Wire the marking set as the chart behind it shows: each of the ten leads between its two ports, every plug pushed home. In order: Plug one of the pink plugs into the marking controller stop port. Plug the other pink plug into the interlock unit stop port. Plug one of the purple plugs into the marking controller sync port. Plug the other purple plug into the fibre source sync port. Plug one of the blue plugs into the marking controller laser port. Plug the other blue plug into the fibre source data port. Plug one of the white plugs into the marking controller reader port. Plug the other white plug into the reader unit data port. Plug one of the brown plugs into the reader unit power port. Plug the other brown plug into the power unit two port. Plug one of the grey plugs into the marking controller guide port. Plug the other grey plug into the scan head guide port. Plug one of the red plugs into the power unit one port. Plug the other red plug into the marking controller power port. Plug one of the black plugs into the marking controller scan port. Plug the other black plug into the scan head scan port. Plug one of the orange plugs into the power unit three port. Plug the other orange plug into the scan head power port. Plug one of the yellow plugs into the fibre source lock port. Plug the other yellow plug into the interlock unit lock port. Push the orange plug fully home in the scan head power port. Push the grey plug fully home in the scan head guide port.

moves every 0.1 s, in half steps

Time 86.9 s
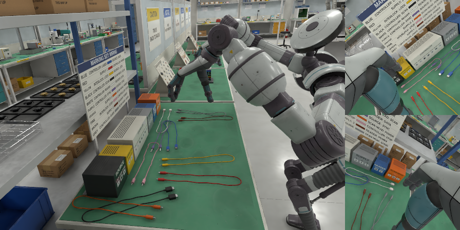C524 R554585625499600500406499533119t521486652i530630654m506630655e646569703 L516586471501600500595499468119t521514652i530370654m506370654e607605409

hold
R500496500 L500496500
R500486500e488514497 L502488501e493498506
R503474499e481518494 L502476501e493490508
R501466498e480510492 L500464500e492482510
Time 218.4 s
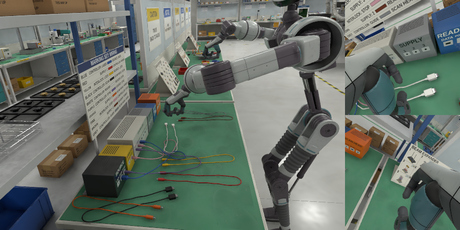C524 R572596708500600500405500531010t524537633i526580635m509554593e705563736 L499653577501600500595499531009t524463633i526420635m509446593e541570478

L489580528501498503500e496546542
L497558507
L497526497501500503500
hold
hold
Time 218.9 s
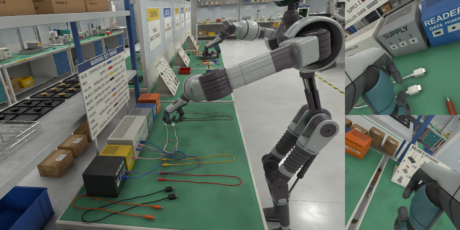C524 R572596708500600500405500531010t524537633i526580635m509554593e705563736 L497668583500600500595500532009t524463633i526420635m509446593e541577484

hold
L500510500
L501520498
L501530498
L501528498
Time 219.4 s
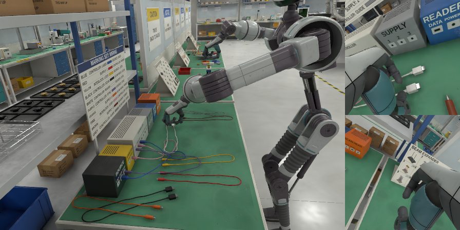C524 R572596708500600500405500531010t524537633i526580635m509554593e705563736 L497671583500600500595500532009t524463633i526420635m509446593e542579484

L503524499
L503514499
Le497496501
hold
hold
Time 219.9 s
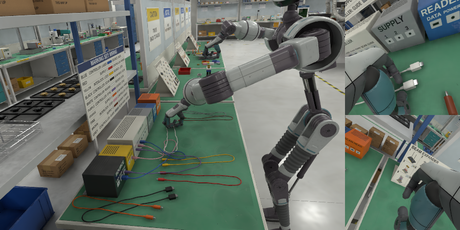C524 R572596708500600500405500531010t524537633i526580635m509554593e705563736 L497675582500600500595500532009t524463633i526420635m509446593e542580484

hold
L498502499
L500504500
hold
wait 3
L498502499
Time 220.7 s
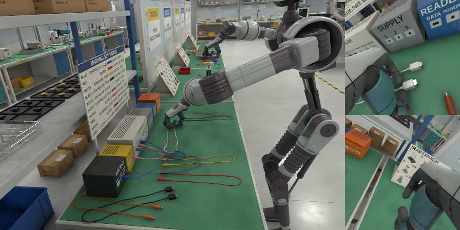C524 R572596708500600500405500531010t524537633i526580635m509554593e705563736 L497675583500600500595500532009t524463633i526420635m509446593e542581484

L498504499
L500506500
L500500500
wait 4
Li499500500
Lt500499500
Lt500495500i500503500
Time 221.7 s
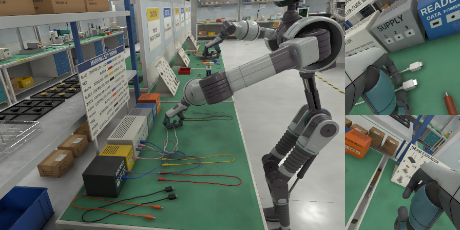C524 R572596708500600500405500531010t524537633i526580635m509554593e705563736 L497675582500600500595500532009t524463633i526420635m509446593e542581484

Li500505500
hold
Lt500498500i500505500
Lt500498500i500505500
hold
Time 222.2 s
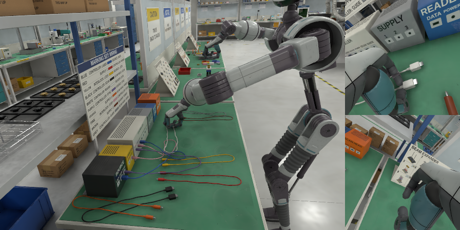C524 R572596708500600500405500531010t524537633i526580635m509554593e705563736 L497675582500600500595500532000t524457633i527428635m509446593e542581484

Lt500497500i500505500
Lt500496500i500502500
Lt500501500i500501500
Lt501498499i501503499m500500498
Lm500501496
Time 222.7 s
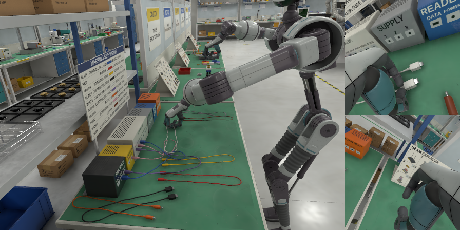C524 R572596708500600500405500531010t524537633i526580635m509554593e705563736 L497676582500600500595500532000t524456633i527431635m509446593e542581484

hold
L502496501t500498499m500500496
L502488501i500502499m500500496
L500474500m500500496
L500460500m500500496
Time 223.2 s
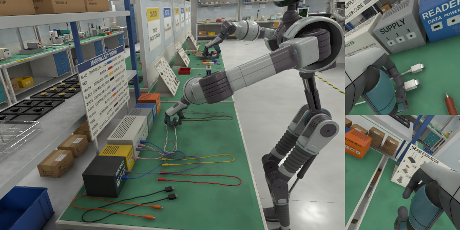C524 R572596708500600500405500531010t524537633i526580635m509554593e705563736 L497672583500600500595500532000t524454632i528433635m509446586e542580484

L499442493499496497500t500498500e496468490
L499430482499490497500m500499498e495460485
L495432459498474499500e500468478
L494454429500454500500t500497499i500503499m500499498e508486471
L489472409501440498500t501496499m500499497e511500468
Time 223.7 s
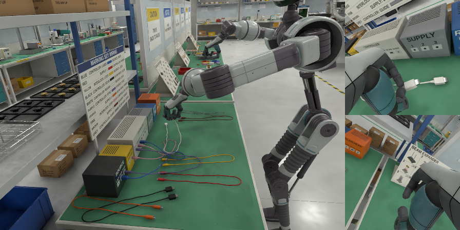C524 R572596708500600500405500531010t524537633i526580635m509554593e705563736 L496657572500600501585499553000t524454633i528433635m509445582e542573478

L488486402501436498500t501496498i501504498e513508468
L488496402498436499500t501495498i501505498m500500497e514512471
L489496403498436499500t501494497i501506497m500500498e516512472
L489496403498436499500e516512472
L489498403498436499500e516512472
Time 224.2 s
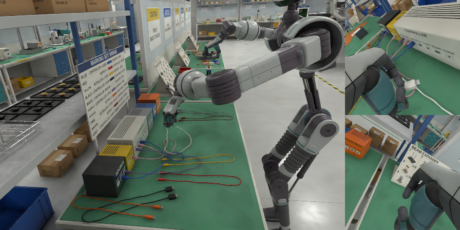C524 R572596708500600500405500531010t524537633i526580635m509554593e705563736 L494655549500600501547499588000t524453633i528434635m509444579e546575469

L484502405498436499500e510494476
L481506408499438497500e506484481
L474514425499448497500e502494490
L466526452498464499500e500510504
L467530476498480499500
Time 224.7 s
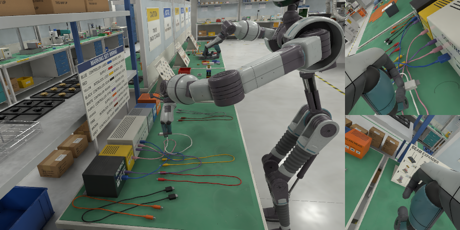C524 R572596708500600500405500531010t524537633i526580635m509554593e705563736 L487659528501600501499499600000t524453633i528434635m509444579e548575465

L475522492
L489516500
Lt501495498i501504498
Lt500497499i500503499
L500498500499500502500t500498499i500502499m500500501
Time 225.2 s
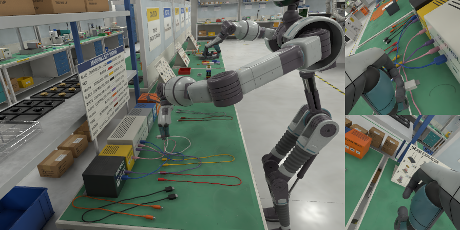C524 R572596708500600500405500531010t524537633i526580635m509554593e705563736 L485661528501600501498499600000t524453633i528433635m509444579e547577468

Lm500500502
Lm500501503
L493502501
L482504501500502504500
L469508503499502508500
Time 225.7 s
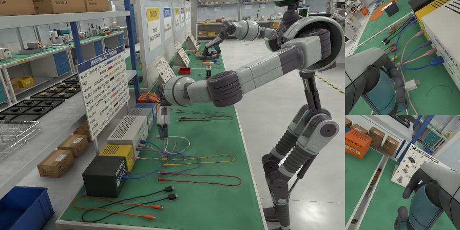C524 R572596708500600500405500531010t524537633i526580635m509554593e705563736 L482662528499600500499500600000t524454633i528433635m509445582e547577468

L455510505498502510500
L449510508498502510500e488500525
L453510505500502511500t501496499i501503499e489498522
L466508504500502511500i501504498m500499499
L478504502499502508500t501495498m500499498
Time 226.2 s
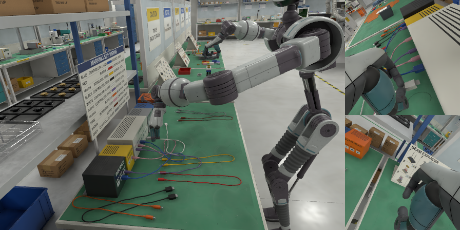C524 R571596708500600500405500531010t524537633i526580635m509554593e705563736 L471664529491600500500500600000t524453633i528433635m509445582e545577474

L489504500i501505497
L496502500t500497498i500503498m500500498
Lt500497499i500503499m500500501
hold
Lm500500502
L498498499
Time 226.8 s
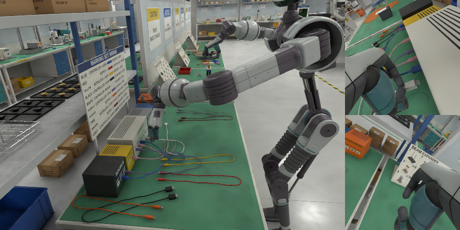C524 R572596708500600500405500531010t524537633i526580635m509554593e705563736 L470665530490599499500501600000t524453633i528433636m509445581e544578475

L496500500
L488500502503500499500
L484500502
L481500503503500499500
L481500503
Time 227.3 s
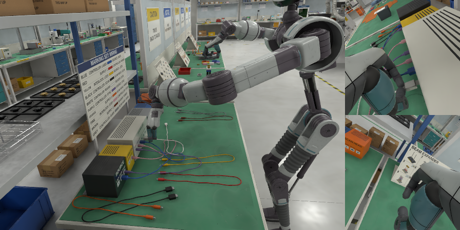C524 R572596708500600500405500531010t524537633i526580635m509554593e705563736 L467665530490600501500499600000t524453633i527433636m509445582e544578476

L486500503
L490498503
L493500501
Lt501496498i501504498
Lm500500499
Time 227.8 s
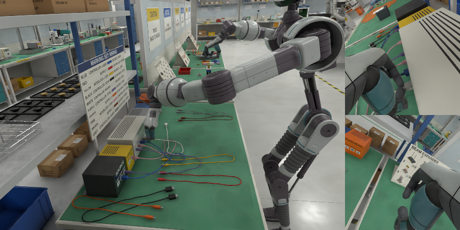C524 R572596708500600500405500531010t524537633i526580635m509554593e705563736 L465665530491600501500499600000t523453633i527433636m509445582e543578478

Lt502495497i501505497
Lt502494497i501506497m500500498
L491500501t502489495i502511494m500501500
L484498502t504483491i504517490
L477498504t504481489i504519488m500499500
L473500504m500499499
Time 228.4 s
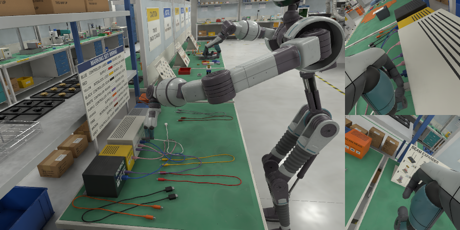C524 R572596708499600500405500531010t524537633i526580635m509554593e705563736 L464665530490600501500499600000t522451633i528434635m509445581e543578479

L474502505
Lm500500499
Lt504484491i503516490
Lt504487493i503514492m500500501
Lt503489495i502512494
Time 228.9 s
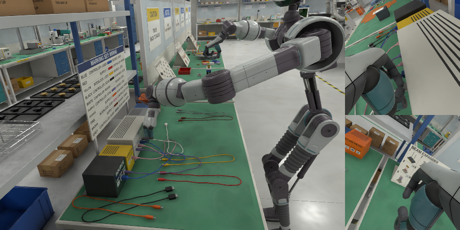C524 R572596708499600500405499531010t524537633i526580635m509554593e705563736 L463665531490600501500499600000t522451633i528433635m509444579e543579480

Lt503492496i502509495m500501503
L484502502t503495497i501507497m500501504
L489502500t503497498i501505498m500501504e496492505
L496502500m500500504
L502502501
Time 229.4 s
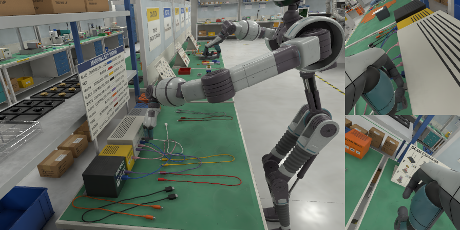C524 R572596708499600500405500531010t524537633i526580635m509554593e705563736 L463664531490599501500499600000t522452633i527433636m509446585e543578479

L504502500t502496498m500500503
hold
Lt501494498i501506497
Lt502494497
Lt502493497i502507496m500500499
Lt502495497i501505497m499500500
Lt501502499i500497499m500500502
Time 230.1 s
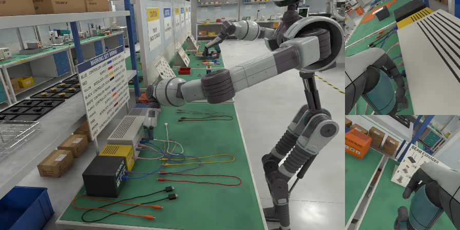C524 R572596708500600500405500531010t524537633i526580635m509554593e705563736 L463665531490600501500499600000t524453633i528434636m508446587e543578479

Lt500509501i498489500m500500505
L500500500t500511502i498487500m500500503
Lt500510500i498486500m500500504
Lt500504499i498490500m500500502
Li499496500
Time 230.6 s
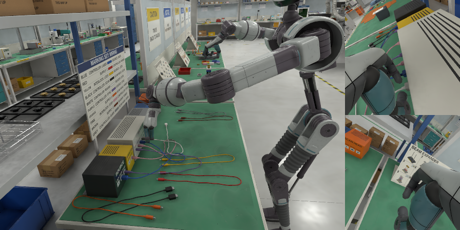C524 R572596708500600500405500531010t524537633i526580635m509554593e705563736 L464665531490600501500499600011t524464633i526419634m509446593e543578479

hold
L501494498
L505486498
L516468498501500498500i500501501
L534452496500500496500i500502500
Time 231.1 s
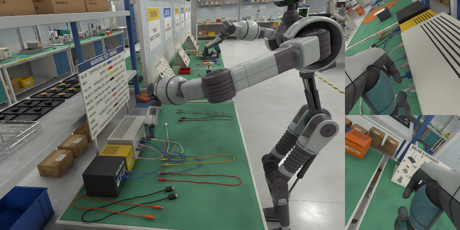C524 R571596708500600500405500531010t524537633i526580635m509554593e705563736 L466660530491600501500499600011t524463633i526418635m509446593e543576477

L559448498499504491500e509472461
L589460504499510487500e514476454
L588476533497530486500e508482471
L562492577496554488500e494486504
L531502612497570492500e483486532
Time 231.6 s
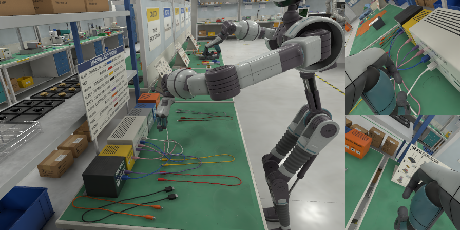C524 R572596708500600500405500531010t524537633i526580635m509554593e705563736 L483653537499600500521500598010t524463633i526420635m509446593e545571470

L513504622499576497500e482486540
L508506620501576498500e482486538
L507504617501576498500e485486537
L507506617500576500500e485488537
L506508619502578501500e488490536
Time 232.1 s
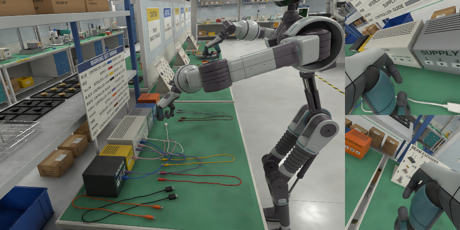C524 R572596708500600500405500531010t524537633i526580635m509554593e705563736 L486654568501600498578500563010t524463633i526420635m509446593e540567481

L503532609502570501500e490504535
L499560588502554501500e493522534
L497574555502534501500e498534527
L497564523504516501500e502532512
L494534504
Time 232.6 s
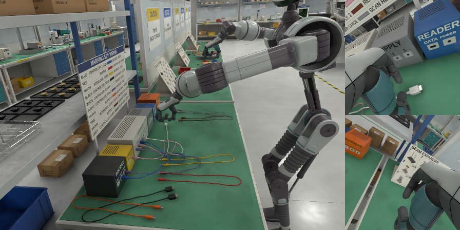C524 R571596708500600500405500531010t524537633i526580635m509554593e705563736 L485668587500600498597500525010t524463633i526420635m509446593e538572489

hold
hold
L500500500
hold
hold
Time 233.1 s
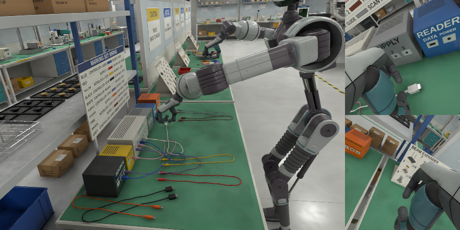C524 R572596708500600500405500531010t524537633i526580635m509554593e705563736 L486669587500600499597500525010t524463633i526420635m509446593e539573489

L498510499
L498520499501502498500
L501528498
L498528499
L500522500
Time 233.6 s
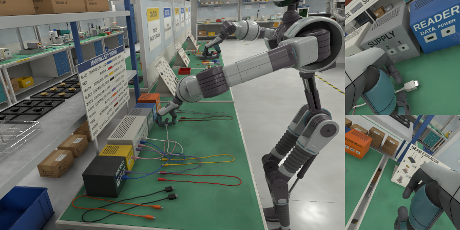C524 R572596708500600500405500531010t524537633i526580635m509554593e705563736 L485674587501600500597499525010t524463633i526420635m509446593e539576489

L500514500
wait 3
L500502500
L500504500
hold
Li500500501
hold
hold
Lt500498500i500503500
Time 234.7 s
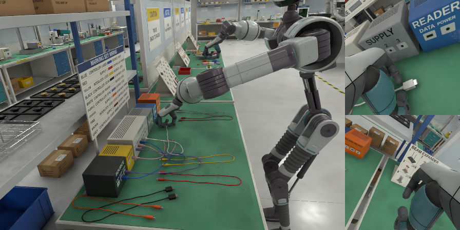C524 R572596708500600500405500531010t524537633i526580635m509554593e705563736 L485676586500600500597500525010t524463633i526420635m509446593e539577490

Lt500496500i500504500
Li500504500
Lt500497500i500504501
Lt500498500i500504501
Lt500497500i500504501
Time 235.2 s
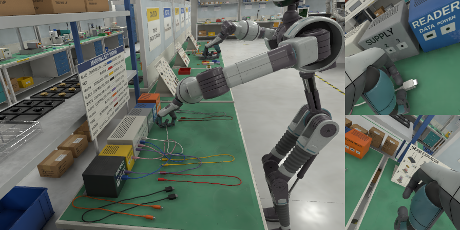C524 R572596708500600500405500531010t524537633i526580635m509554593e705563736 L485676586500600500597500525003t524459633i527426635m509446593e539577490

Lt500497500i500504500
Lt500496500i500504500
Lt500496500i500504500
Lt500496500i500504501
Lt500496500i500504501
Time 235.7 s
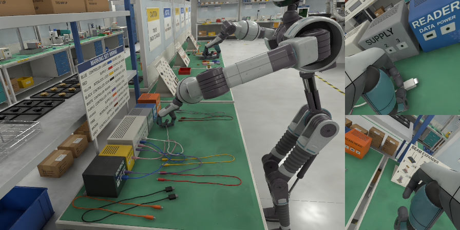C524 R572596708500600500405500531010t524537633i526580635m509554593e705563736 L485676586501600500597500525000t524455633i527431635m509446593e539577490

Lt500500499i500499500
Lt501497498i501503499m500500499
Lt501494497i501505497m500501496
Lt501493497i501507497
Lm500500496
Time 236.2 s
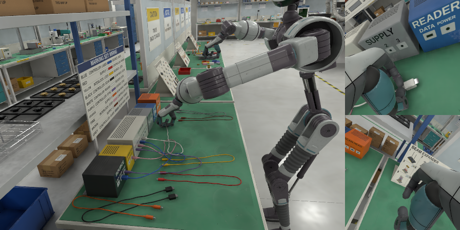C524 R572596708500600500405500531010t524537633i526580635m509554593e705563736 L485676586501600500597499525000t524453633i528433635m509446590e539577490

L500498500m500500496
L500492500m500500496
L500476500m500500496e498482495
L500460500i501505498m500500496e497472492
L503444503502494501500e494470498
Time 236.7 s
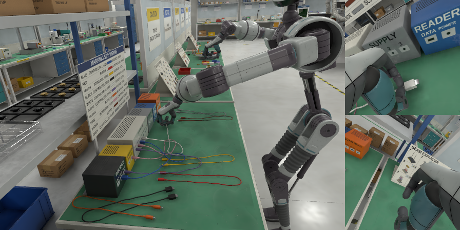C524 R572596708500600500405500531010t524537633i526580635m509554593e705563736 L485671587501600500597499525000t524453633i528433635m509446584e539574489

L509434510502482501500m500500496e492474510
L516436519500466500500e489484532
L523450529501450498500e487498559
L527470535501440498500m500498498e488512577
L528484537498436499500e492524585
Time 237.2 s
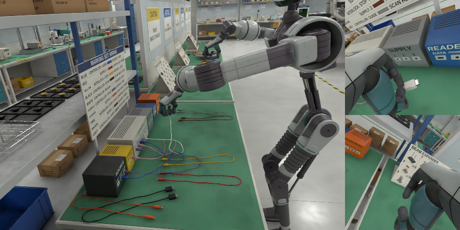C524 R572596708500600500405500531010t524537633i526580635m509554593e705563736 L490658592500600502583499555000t524453633i528433635m509446580e537572498

L530490538498436499500e495530588
L531496536498436499500e495516588
L528496537498436499500e496504589
L526496538498436499500e498494590
L524502538498438499500e500484586
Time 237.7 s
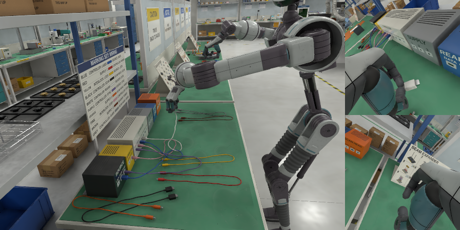C524 R572596708500600500405500531010t524537633i526580635m509554593e705563736 L497656601500600501541499591000t524453633i528433635m509444579e535575519

L518506535498440499500e499476584
L508512533501446498500e502478576
L495522528501456498500e506496565
L485522520500472500500e508508549
L487524510500486500500e508514529
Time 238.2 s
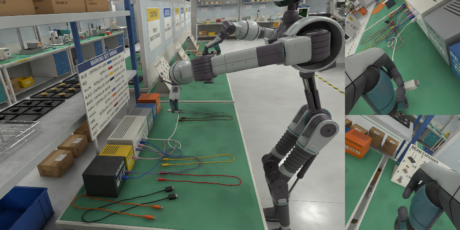C524 R572596708500600500405500531010t524537633i526580635m509554593e705563736 L498659608500600501501499600000t524453633i528433635m509444579e536573536

L490514504500496500500
hold
hold
L500500500
hold
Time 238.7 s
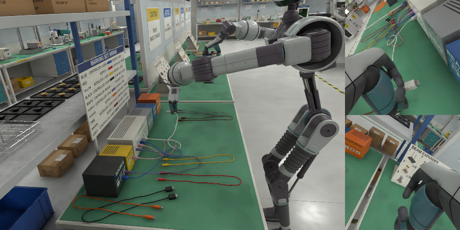C524 R572596708500600500405500531010t524537633i526580635m509554593e705563736 L497662609500600501497499600000t524453633i528433635m509444579e537574538

L496502500
L487504501499500502500
L473506504497498503500
L461508506497498503500
L457510506497498503500
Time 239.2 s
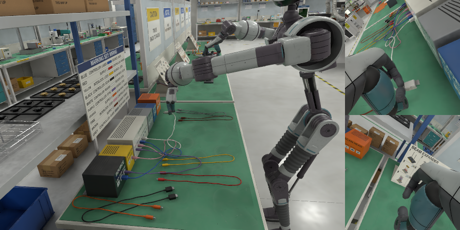C524 R572596708500600500405500531010t524537633i526580635m509554593e705563736 L492663609499600499497501600000t524453633i528433635m509444579e538574542

L459510505496498505500
L468508504497498503500e508516527
L480504503499498504500e507520516
L489502500e504516506
hold
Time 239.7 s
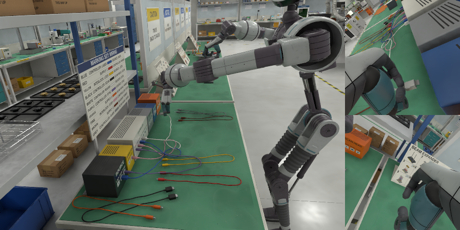C524 R572596708500600500405500531010t524537633i526580635m509554593e705563736 L484665610497600497495503600000t524453633i528433635m509444579e540578548

hold
hold
hold
hold
L496502500
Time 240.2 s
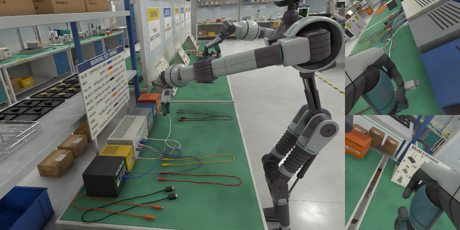C524 R572596708500600500405500531010t524537633i526580635m509554593e705563736 L484665610496600497495503600000t524453633i528433635m509444579e540578548

L488502502
L481502503
L477500504498500499500
L475500503
L477500504
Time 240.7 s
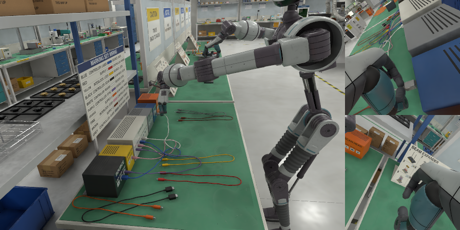C524 R572596708500600500405500531010t524537633i526580635m509554593e705563736 L478665611497600496495504600000t524453633i528433635m509444579e542578553

L481500503
L488500504
hold
hold
hold
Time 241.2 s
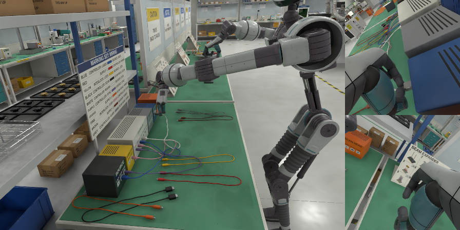C524 R572596708499600500405500531010t524537633i526580635m509554593e705563736 L477665611497600496495504600000t523453633i528433635m509444579e543579556

L487500501t502492497i501508496m500500501
L480500503t503486493i502513492m500500502
L475500503t505481489i504518488e511508526
L471500503t505481489i503520487m500501500e513510527
L473498504500500500500m500500499
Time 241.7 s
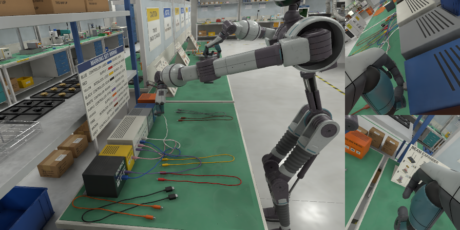C524 R573596708499600500405499531010t524537633i526580635m509554593e705563736 L475665612497600496494503600000t520449632i528432636m509445580e544580559

hold
hold
Lm500500499
hold
L492504499
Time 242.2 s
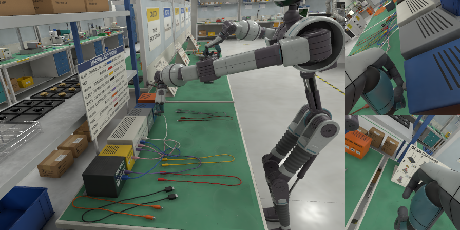C524 R572596708499600500405499531010t524537633i526580635m509554593e705563736 L475665612496600496494503600000t520449632i527432636m509444579e544580560

L501504496
L501504496
hold
hold
hold
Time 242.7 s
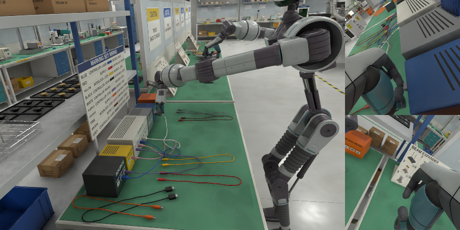C524 R572596708500600500405500531010t524537633i526580635m509554593e705563736 L475665611496600496494504600000t521450632i528433635m509444578e543580557

hold
Li504519488
Lt506489494i503512492m500501503
Lt504503499i500498497m500500507
Lt503512501i499488499m500501512
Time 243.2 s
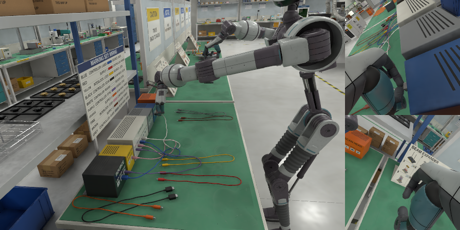C524 R572596708500600500405500531010t524537633i526580635m509554593e705563736 L475665611497600496494504600000t521451632i528433635m509445581e544580557

Lt503513501i498486500m500500511
Lt502514503i498488502m500501505
Lt502509502i499496501m500500503
Lt501502500
Lt500498499i500501500
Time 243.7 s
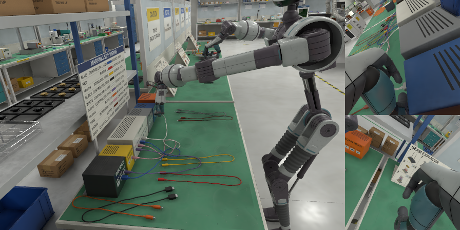C524 R572596708500600500405500531010t524537633i526580635m509554593e705563736 L475665611497600496494504600013t525466634i526419635m509446592e544580557

Li500501500
L502498501
L504490500
L509478499
L521460496501500498500
